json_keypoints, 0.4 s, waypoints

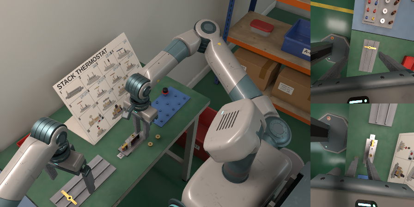R 464 -31 81, -1 0 -100, 99 13 0, 33. L 424 298 171, 0 0 -100, 90 43 0, 128. Base. Camera -79 407 1026, 49 -46 -74, -69 -72 -1
{"right": {"points": [464.4, -31.5, 201.2, 437.6, -34.4, 81.3, 489.9, -27.8, 81.0]}, "left": {"points": [424.6, 298.4, 291.3, 491.0, 330.3, 171.1, 357.6, 266.2, 171.6]}, "base": [0.0, 0.0, 0.000]}

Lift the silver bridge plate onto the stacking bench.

{"right": {"points": [496.7, -8.1, 183.0, 470.1, -11.2, 63.1, 522.4, -4.6, 62.9]}, "left": {"points": [425.3, 298.9, 290.9, 491.6, 330.7, 170.6, 358.2, 266.6, 171.2]}}
